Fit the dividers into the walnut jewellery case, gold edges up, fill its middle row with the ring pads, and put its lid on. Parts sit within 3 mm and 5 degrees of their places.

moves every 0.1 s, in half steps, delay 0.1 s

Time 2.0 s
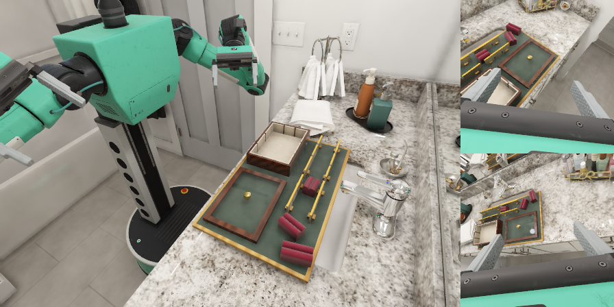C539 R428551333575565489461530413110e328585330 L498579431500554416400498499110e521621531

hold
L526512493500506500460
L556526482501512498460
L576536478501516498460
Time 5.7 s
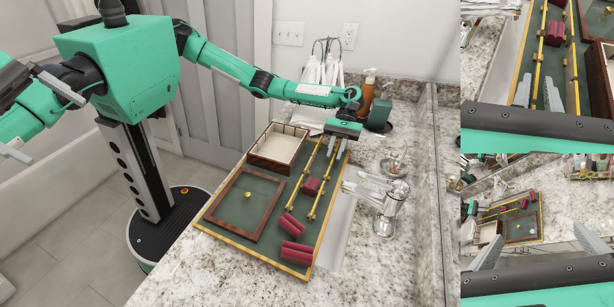C539 R428551333575565489461530413110e329585330 L574637406460559429413500549019e525612505

hold
hold
L501498503500500500480
hold
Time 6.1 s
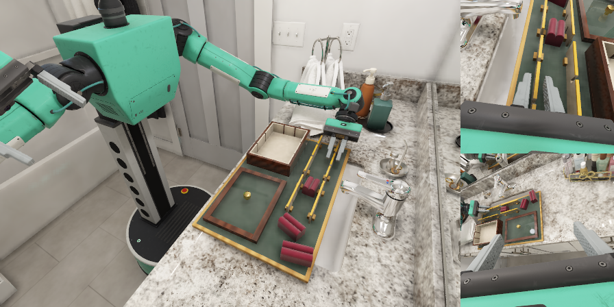C539 R428551333575565489461530413110e329585330 L574637406460559429413500549018e524613505

hold
hold
L498484504
L498460504e504492497
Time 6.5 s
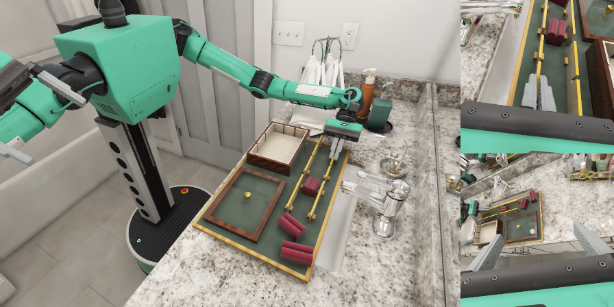C539 R428551333575565489461530413110e329585330 L574636406460559429413500549003e525612505

L492436507e505492503
L480420512
L459428524
L434456538
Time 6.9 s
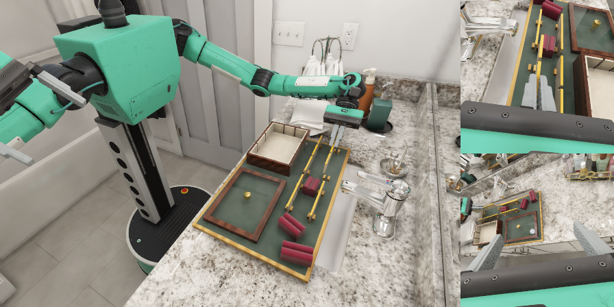C539 R428551333575565489461530413110e329585330 L571623408461559429413501549003e526611507

L416482549
L411494551
L407500549e468548567
L407502549e466544561
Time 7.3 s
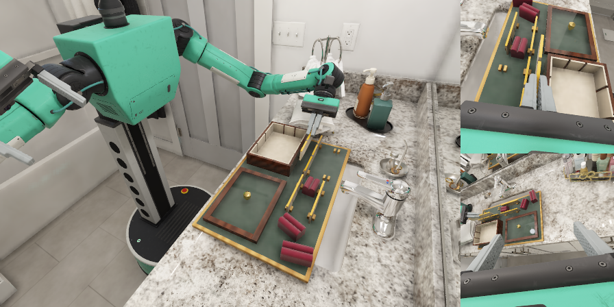C539 R428550333575565489461530413110e329585330 L553619418461559429413501549003e522620523

L409502550e466536561
L409502550e466532563
L424508544
L443520532
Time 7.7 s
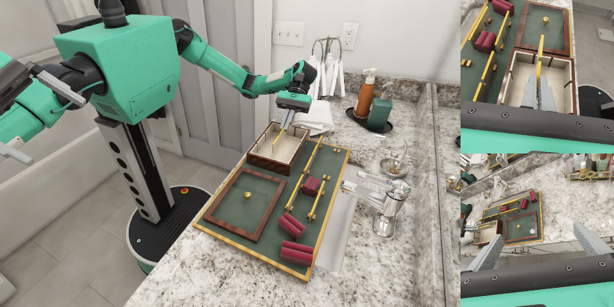C539 R428551333575565489461530413110e329585330 L534619428461559429413501549003e514628537

L469520518
L487510507
hold
L498500504
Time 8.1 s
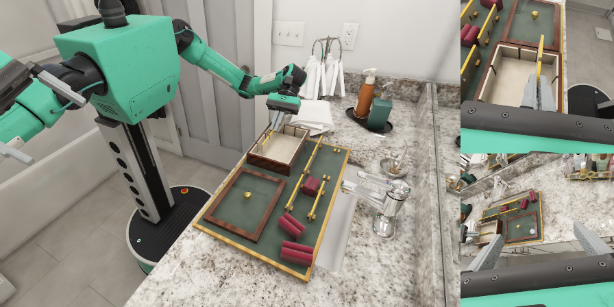C539 R428551333575565489461530413110e329585330 L528623431460559429413500549003e510631543

hold
L500502504
L500506504
L501510503
L501510503498500499500
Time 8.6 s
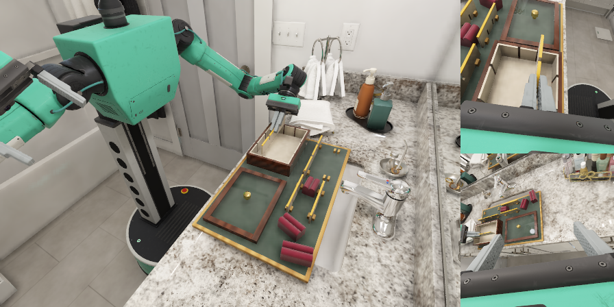C539 R428550333575565489461530413110e329585330 L528624431460558429413500549003e510632544

L499508502
L499508502
L499506502
hold
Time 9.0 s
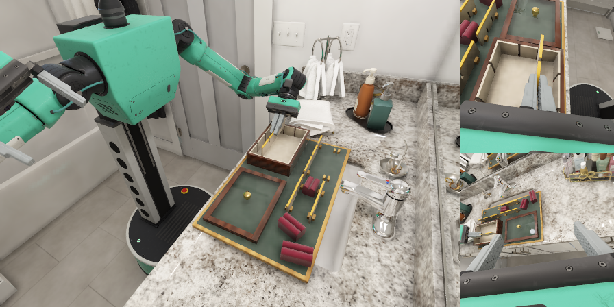C539 R428550333575565489461530413110e329585330 L528626431460558429413501549003e509633544

hold
L500498504
hold
hold
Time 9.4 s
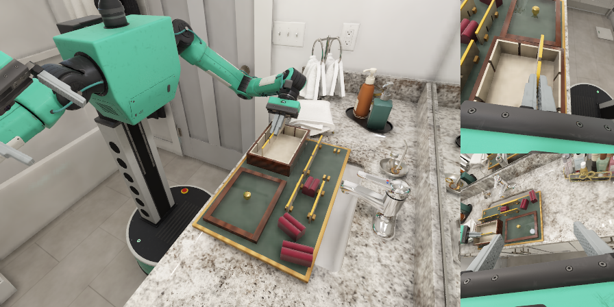C539 R428551333575565489461530413110e329585330 L529626431460558429413501549003e509633545

L499512502
L499526502
L499532502
L498530504
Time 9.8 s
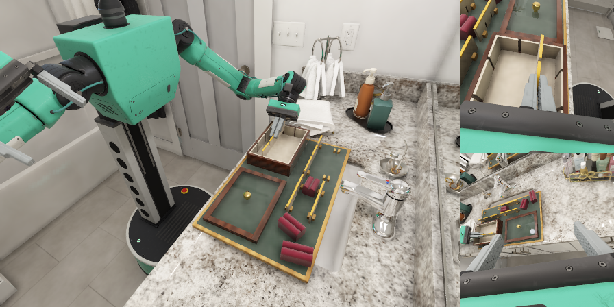C539 R428551333575565489461530413110e329585330 L529630431460558429413501549003e508634545

L498524504
L499518502
L499510502
hold
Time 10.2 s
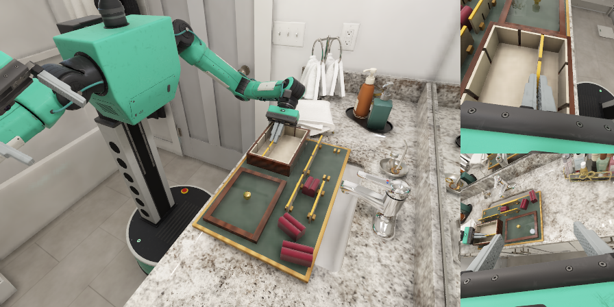C539 R428550333575565489461530413110e329585330 L529635431461558429413501549003e506635546

hold
L499502502502500501516
hold
hold
hold
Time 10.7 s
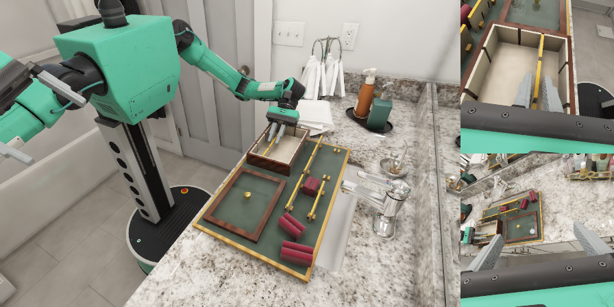C539 R428551333575565489461530413110e329585330 L529636431460558429413500549019e506635546

L498496504
hold
hold
hold
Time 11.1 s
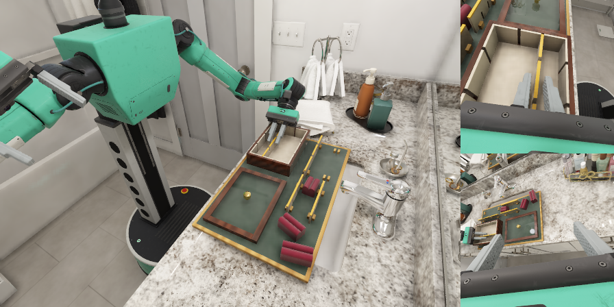C539 R428550333575565489461530413110e329585330 L528636431460559429413500549019e506635546

L501466503500498500500
L504436500501492498500e518486491
L516438495508470497500e516484495
L525454490516448499500e514484498
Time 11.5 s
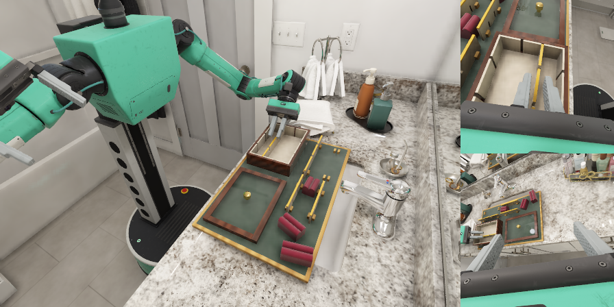C539 R428551333575565489461530413110e329585330 L530627431465560428410500544019e508633545

L531476489519438498500e513488496
L532492490520434497500e509494487
L534500490519434498500e509498473
L533500492519434503500e509500460
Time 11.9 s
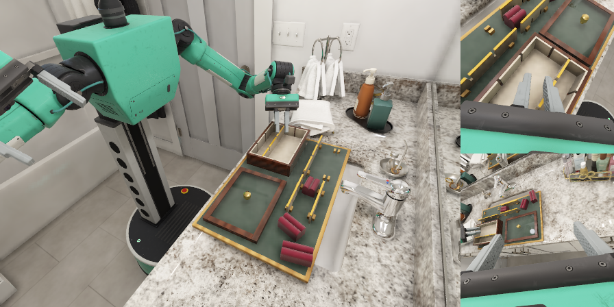C539 R428550333575565489461530413110e329585330 L537623428500571429400498498019e511631544

L532500494518434505500e511500447
L531500496519434507500e512498437
L529500497518434509500e516492434
L526500498517434511500e531470444
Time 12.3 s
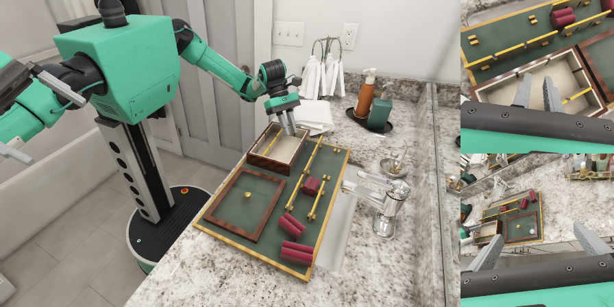C539 R428551333575565489461530413110e329585330 L544623426528580447413497450019e513631533

L524500497515434514500e545446456
L523500498512436515500e550434460
L522500500510434516500e546432458
L521500499509434518500e540432457
